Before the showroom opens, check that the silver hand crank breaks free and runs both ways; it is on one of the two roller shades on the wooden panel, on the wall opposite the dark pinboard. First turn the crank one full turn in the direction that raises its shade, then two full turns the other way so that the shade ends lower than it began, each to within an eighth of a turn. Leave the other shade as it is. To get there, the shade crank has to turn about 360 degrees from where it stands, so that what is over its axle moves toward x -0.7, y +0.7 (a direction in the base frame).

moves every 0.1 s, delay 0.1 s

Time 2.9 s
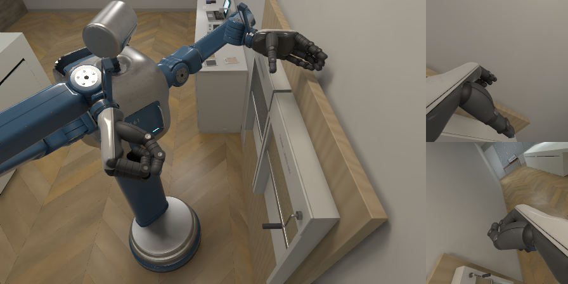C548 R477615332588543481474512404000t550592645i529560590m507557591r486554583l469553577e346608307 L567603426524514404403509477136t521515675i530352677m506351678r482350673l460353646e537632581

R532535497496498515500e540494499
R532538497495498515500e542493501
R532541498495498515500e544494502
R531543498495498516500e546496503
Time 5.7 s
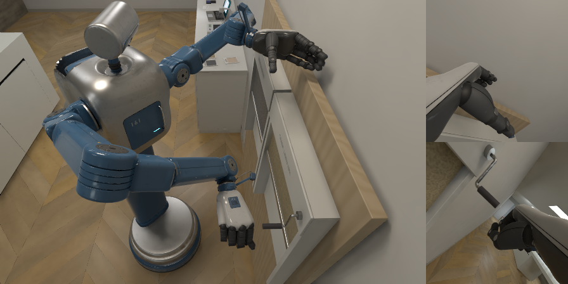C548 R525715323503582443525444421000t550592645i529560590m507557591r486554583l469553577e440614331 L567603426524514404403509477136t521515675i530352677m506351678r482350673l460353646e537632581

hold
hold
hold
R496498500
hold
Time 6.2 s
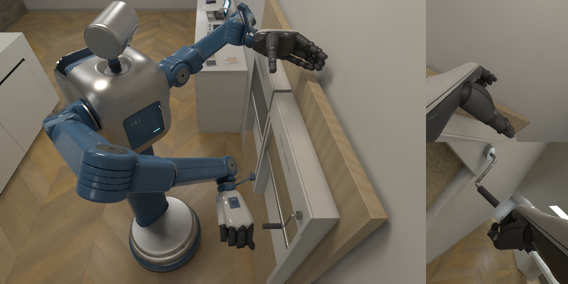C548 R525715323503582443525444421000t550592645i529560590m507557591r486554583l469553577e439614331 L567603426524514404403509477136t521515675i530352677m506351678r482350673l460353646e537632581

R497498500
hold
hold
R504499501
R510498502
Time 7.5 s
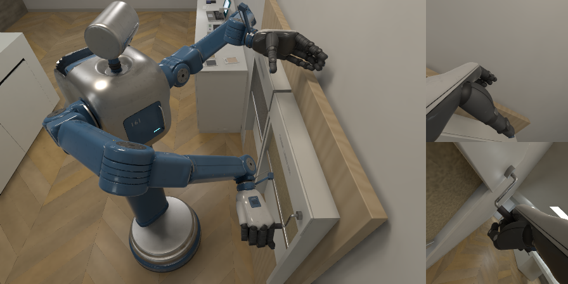C548 R542714324503582443525444421000t550592645i529560590m507557591r486554583l469553577e448618337 L567603426524514404403509477136t521515675i530352677m506351678r482350673l460353646e537632581

R508499500e504517496
Re503509499
hold
hold
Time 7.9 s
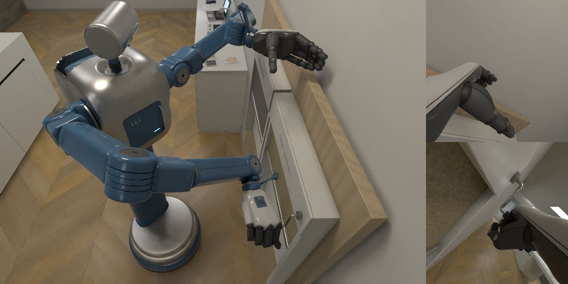C548 R546714324503582443525444421000t550592645i529560590m507557591r486554583l469553577e449623336 L567603426524514404403509477136t521515675i530352677m506351678r482350673l460353646e537632581

R497499497
R497500493
R498502486
R498502479
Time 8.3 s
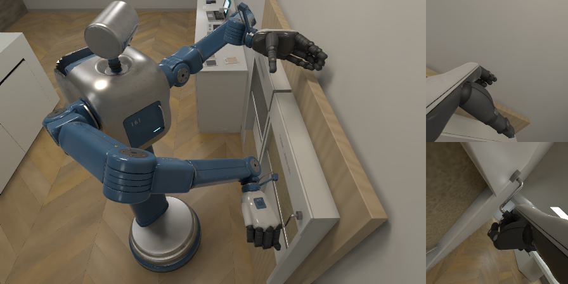C548 R546715321503582443525444421000t550592645i529560590m507557591r486554583l469553577e448623335 L567603426524514404403509477136t521515675i530352677m506351678r482350673l460353646e537632581

R498498470e492509487
R498492464e485514479
R498483463e484508481
R498474467t499501499e484496487
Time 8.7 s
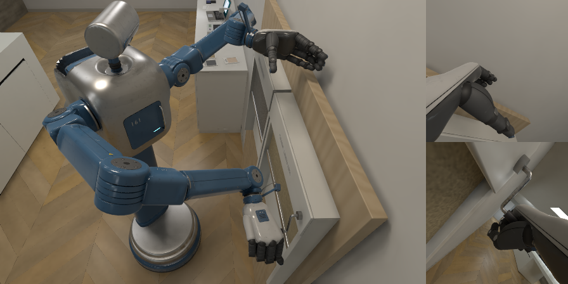C548 R546714310503582442525444421000t550592645i529559590m507557591r486554583l469553577e445625330 L568603426524514404403509477136t521515675i530352677m506351678r482350673l460353646e537632581

R498466475e486488492
R497462483
R498458491
R498458498t499502499
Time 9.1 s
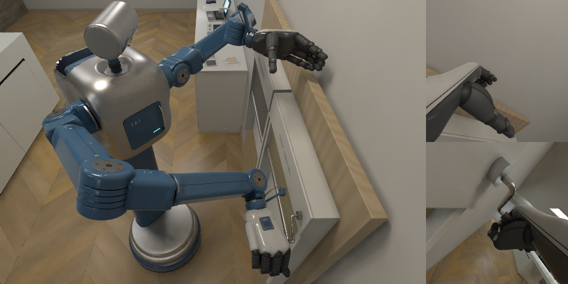C548 R546701300503581442525443422000t549592645i529559590m507557591r486554583l469553577e438621326 L567603426524514404403509477136t521515675i530352677m506351678r482350673l460353646e537632581

R498460505
R498461514
R497465524
R497469532t499501500
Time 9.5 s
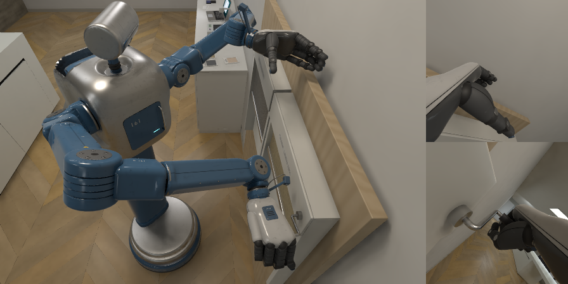C548 R546685302504582443525444421000t549593644i529560591m507557591r486554583l469553577e434612327 L567603425524515404403509477136t521515675i530352677m506351678r482350673l460353646e537633581

R498476537t499500500
R498482540
R498490540
R498495540t500501500i500500499m501501499e518492522
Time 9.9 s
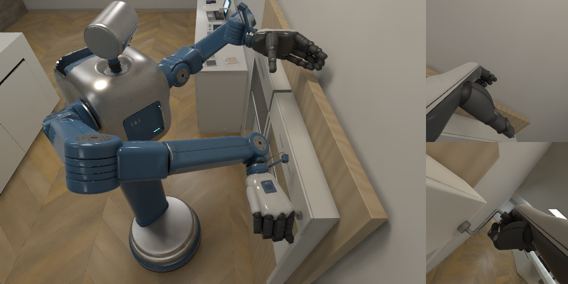C548 R545676317504582443525444421000t549592645i529560591m507557591r486554583l469553577e435606332 L567603426524514404403509477136t521515675i530352677m506351678r482350673l460353646e537633581

R498502540e520494524
R498506540
R497516538
R497525534m499499500
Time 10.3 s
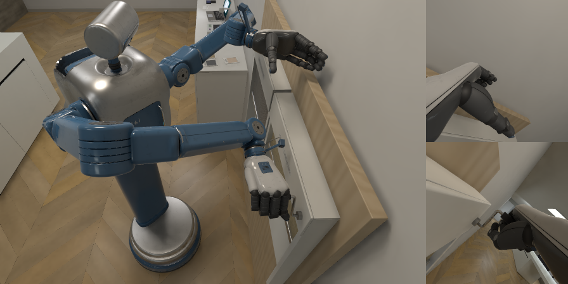C548 R545678335504582443525444421000t549592645i529560590m508558590r486554583l469553577e442603341 L567603426524514404403509477136t521515675i530352677m506351678r482350673l460353646e537632581

R498533527i500499499
R498536519
R498538510e519530502
R498539503e516534497
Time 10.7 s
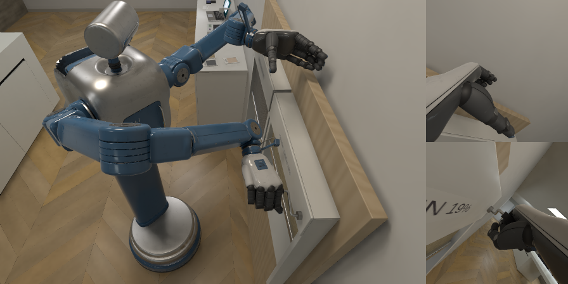C548 R545691343504582443525444421000t549592645i529560590m507557590r486554583l469553577e448608344 L567603426524514404403509477136t521515675i530352677m506351678r482350673l460353646e537632581

R497539494e512532495
R497537486
R498532478
R498527472
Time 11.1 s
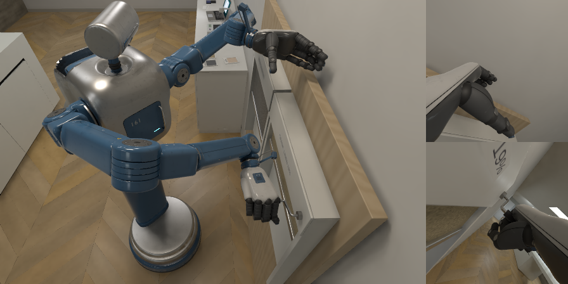C548 R545706339503582443525444421000t549592645i529559590m507557590r486554583l469553577e452620341 L567603426524514404403509477136t521515675i530352677m506351678r482350673l460353646e537632581

R498520466
R497515464
R498508464i500501500
R497505468i500501500
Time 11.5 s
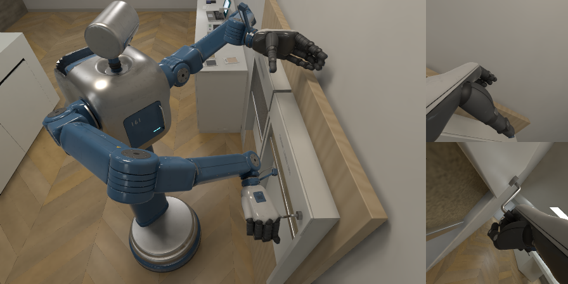C548 R546714326503582443525444421000t549592645i529559590m507557590r486554583l469553577e450625336 L567603426524514404403509477136t521515675i530352677m506351678r482350673l460353646e537631581

R498501478i501500500
R498500486i500499500
R498499494
Rt499501499
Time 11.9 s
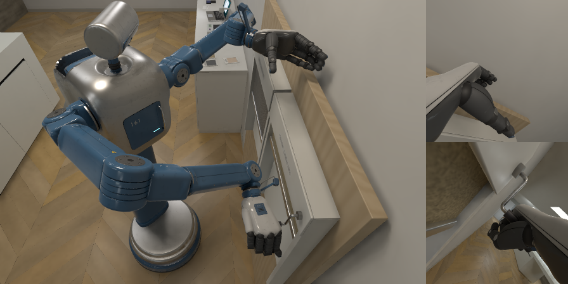C548 R546715318503582443525444421000t550592645i530560590m507557590r486554583l469553577e447625333 L567603426524514404403509477136t521515675i530352677m506351678r482350673l460353646e537632581

hold
hold
R498498502t499501499
R498498506
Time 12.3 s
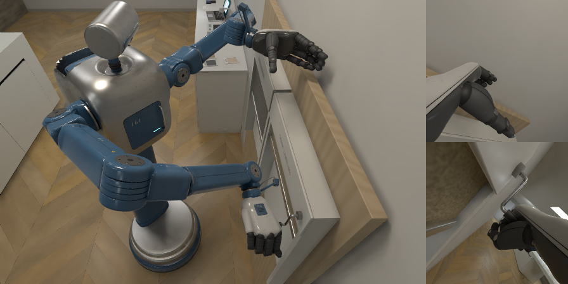C548 R546715318503582443525444421000t549592645i529560590m507557590r486554583l469553577e447625332 L567603426524514404403509477136t521515675i530352677m506351678r482350673l460353646e537632581

R498496514
R497494521
R497491529
R498488535
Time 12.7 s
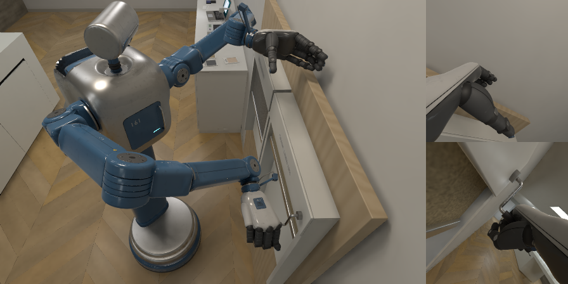C548 R545714324504582443525444421000t549592645i529560590m507557590r486554583l469553577e448624334 L567603426524514404403509477136t521515675i530352677m506351678r482350673l460353646e537632581

R498484537
R498480536
R498474532
R498469528e506496509
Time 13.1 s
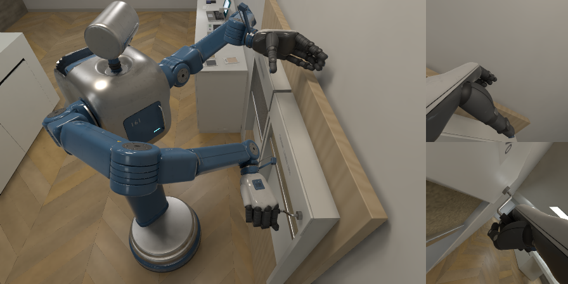C548 R545707338504582443525444421000t549592645i529560591m507557590r486554583l469553577e452621339 L567603426524514404403509477136t521515675i530352677m506351678r482350673l460353646e537632581

R498464521i500500499e502495505
R497462514
R498460505
R498459496i500499499 L497498501
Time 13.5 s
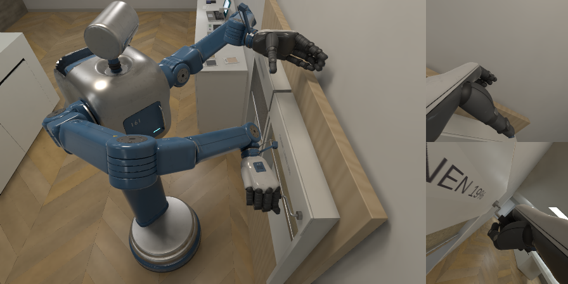C548 R545693345503582444525445421000t549592645i529560591m507556591r486554583l469553577e451616341 L567603426524515404403509477136t521515675i530352677m506351678r482350673l460353646e537632581

R498461485m500501501
R498466475
R498474467m501502501
R498482461 L498499499
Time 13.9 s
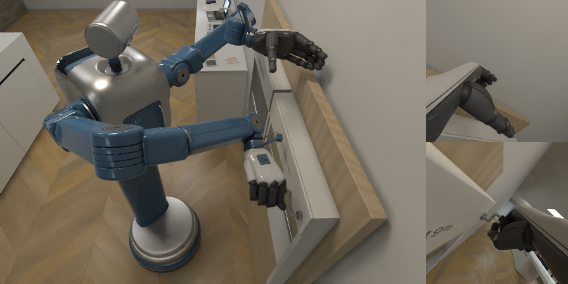C548 R546679339503582442525444421000t549592645i529560590m507556590r486554583l469553577e445608340 L567603427524514404403509477136t521515675i530352677m506351678r482350673l460353646e537631581

R498491458 L498499499
R498498457m500502501
R498504457
R498508459m499502500e491515482
